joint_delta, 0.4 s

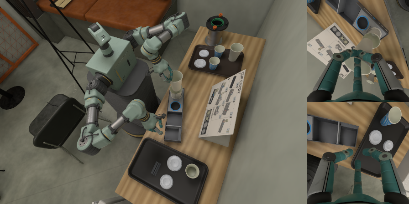R joints 108 58 -91 124 -129 105 -56, 485 -268 211, 41 0 -91, 0 -100 0, 28, tips 0 -22 147, 19 11 146, -19 11 146. L joints 112 21 -77 126 -130 119 -121, 415 26 279, 45 -9 -89, -89 8 -46, 0, tips 0 4 146, 6 -5 146, -7 -5 146. Torso joints 297. Base. Camera 706 -468 1130, -32 33 -89, 88 45 -15

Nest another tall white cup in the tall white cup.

R500500500500500500500501t500500500i500500500m500500500 L446493460521468490524504t500487492i485510490m516510490 B500500500
